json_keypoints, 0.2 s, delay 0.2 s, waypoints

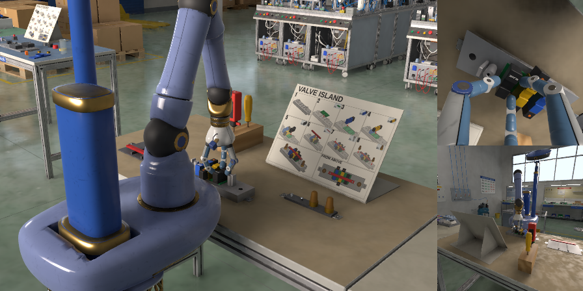R 361 102 66, 3 0 -100, -1 100 0, 37, tips 0 -28 145, 21 15 146, -22 15 145. Base. Camera -710 -935 716, 67 65 -36, 70 -71 0
{"arm": {"points": [357.8, 102.1, 185.9, 361.0, 73.3, 65.9, 360.6, 130.6, 65.8], "thumb": [0.0, -27.6, 145.1], "index": [21.2, 15.0, 146.4], "middle": [-21.7, 15.0, 145.1]}, "base": [0.0, 0.0, 0.000]}

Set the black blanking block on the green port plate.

{"arm": {"points": [356.7, 110.4, 224.5, 359.6, 80.7, 104.6, 359.4, 139.9, 104.5], "thumb": [0.0, -27.8, 132.2], "index": [24.1, 14.1, 132.1], "middle": [-23.6, 14.0, 132.5]}, "base": [0.5, 0.2, 0.000]}
